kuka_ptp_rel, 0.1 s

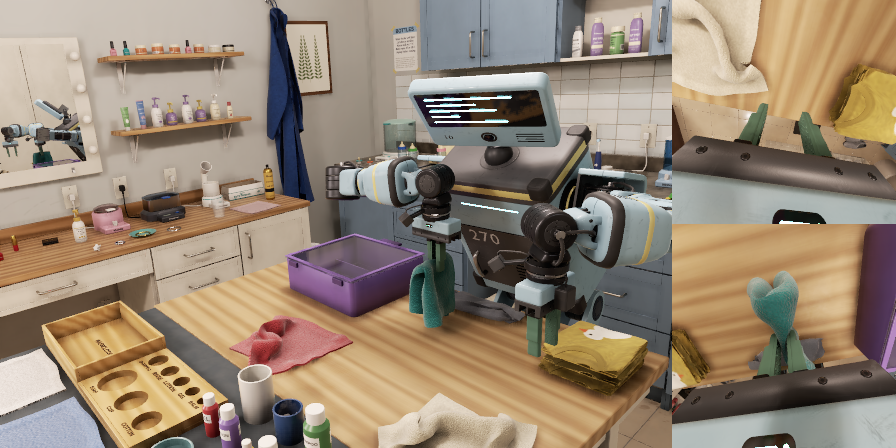R joints 130 15 -83 113 -76 96 -80, 373 -6 160, -1 -1 -100, -1 -100 1, 10. L joints 134 58 -94 97 97 -96 -52, 526 353 148, 1 0 -100, -100 1 -1, 44. Torso joints 362. Base. Camera 1304 771 619, -61 -75 -27, -76 64 -7

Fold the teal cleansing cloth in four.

R: PTP_REL {A1 0.51, A2 1.30, A3 -0.57, A4 1.09, A5 0.17, A6 -0.58, A7 -0.49}
R: GRIP(5.9)
